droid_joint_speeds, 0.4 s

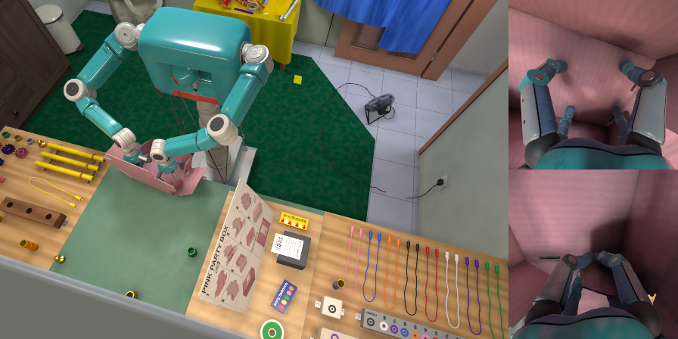R joints 53 44 -69 102 -121 81 -61, 435 -198 27, 10 -3 -99, 61 -79 8, 5, tips 0 -7 124, 6 0 121, 0 11 123, -7 0 123. L joints 80 7 -95 68 -96 66 -138, 421 -37 15, 1 0 -100, -81 59 -1, 93, tips 0 53 123, 54 0 123, 0 -53 123, -55 0 123. Torso joints 471. Base. Camera 933 481 1253, -45 -11 -88, -25 97 1

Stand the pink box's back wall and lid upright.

[0.00, 0.00, 0.00, 0.01, -0.01, 0.00, 0.01, 1.00, 0.000, 0.000, 0.000, 0.000, 0.000, 0.000, 0.000, 0.000, 0.000, 0.000, 0.000, 0.000, 0.28, 0.25, 0.17, 0.46, 0.15, 0.21, 0.21, 0.22, 0.000, 0.003, 0.000, 0.002, 0.000, 0.002, 0.000, -0.005, 0.000, -0.003, 0.000, -0.001, 0.001, 0.000, 0.000, 0.000]
